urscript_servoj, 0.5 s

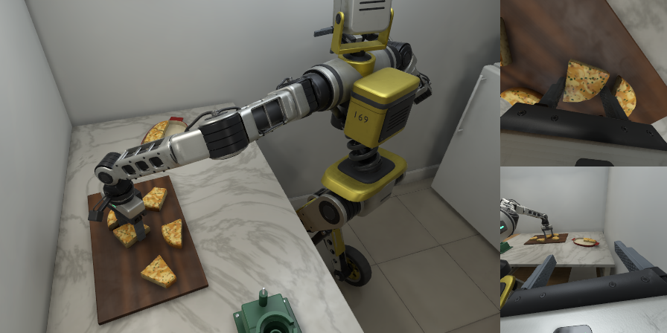R joints -10 48 35 134 -51 66 -51, 314 -199 289, 31 95 -7, 94 -30 17, 110. L joints 56 110 -88 76 -70 65 64, 175 686 32, 0 0 -100, 98 22 0, 66. Torso joints 356. Base. Camera -505 843 760, 59 -50 -64, -64 -77 0
servoj([-0.1690, 0.8346, 0.6101, 2.3456, -0.8984, 1.1523, -0.8849]) # right
rq_move(0) # right
servoj([0.9777, 1.9262, -1.5294, 1.3327, -1.2288, 1.1278, 1.1233]) # left
rq_move(103) # left
set_torso([0.356])
set_base([0.000, 0.000, 0.0000])

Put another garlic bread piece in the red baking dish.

servoj([0.9769, 1.9264, -1.5295, 1.3316, -1.2280, 1.1272, 1.1224]) # left
rq_move(115) # left
